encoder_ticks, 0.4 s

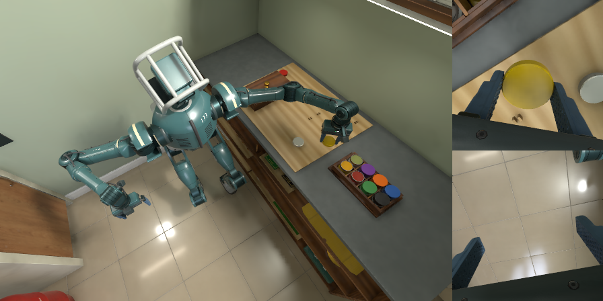R joints 95 111 -89 139 -87 96 -152, 230 -405 33, -1 -1 -100, 0 100 -1, 110. L joints 71 71 -47 76 77 -112 135, 446 534 97, 1 0 -100, -71 -70 -1, 56. Torso joints 267. Base. Camera 702 -91 947, -48 19 -86, 50 86 -10
3132,3308,1031,3628,1053,3137,320,110,2855,2852,1510,2913,2926,779,3582,56,267,0,0,2048

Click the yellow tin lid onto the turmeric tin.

3132,3311,1032,3630,1054,3138,319,110,2854,2855,1511,2916,2928,779,3583,42,267,97,0,2048
